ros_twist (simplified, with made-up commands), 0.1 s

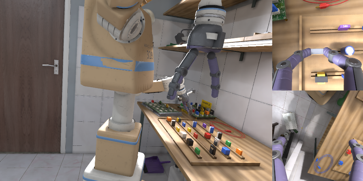R 241 -343 1139, 0 0 -100, 76 64 0, 126, tips 0 -74 146, 0 74 147. L 372 378 888, 49 16 -85, 31 -95 0, 19, tips 0 18 145, 0 -18 146. Base. Camera 158 -745 1204, -14 97 -19, 98 16 11

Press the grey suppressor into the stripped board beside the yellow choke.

right_twist: {linear: {x: 0.000, y: 0.000, z: 0.000}, angular: {x: 0.00, y: 0.00, z: 0.00}}
right_gripper: {position: 0.126}
right_thumb: {thumb_x: 0.000, thumb_y: 0.000, thumb_z: 0.000}
right_index: {index_x: 0.000, index_y: 0.000, index_z: 0.000}
left_twist: {linear: {x: -0.034, y: 0.186, z: 0.046}, angular: {x: 0.00, y: 0.01, z: 0.17}}
left_gripper: {position: 0.005}
left_thumb: {thumb_x: 0.000, thumb_y: 0.000, thumb_z: 0.000}
left_index: {index_x: 0.000, index_y: 0.000, index_z: 0.000}
cmd_vel: {linear: {x: 0.000, y: 0.000}, angular: {z: 0.00}}
